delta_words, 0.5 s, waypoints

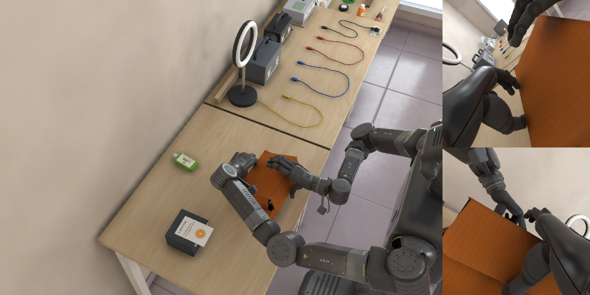R 189 1237 823, -70 66 28, -56 -75 35, 96, tips 15 -36 106, 21 130 107, 4 130 108, -13 131 105, -30 123 86. L 81 1249 878, 10 95 30, -55 30 -78, 48, tips 13 -18 124, 24 -84 125, 6 -79 125, -10 -40 63, -21 -39 57. Base. Camera 1347, -1 78 62, 100 1 0

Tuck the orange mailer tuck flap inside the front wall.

R left 12 up 44 away 9 tipnear 2 tipright 3t499500500i500499501m500500500r500500500l500502498 L left 1 down 3 tipnear 1 ccw 2 open 5t502504500i500502500m500497500r500499497l500499497 B500500500
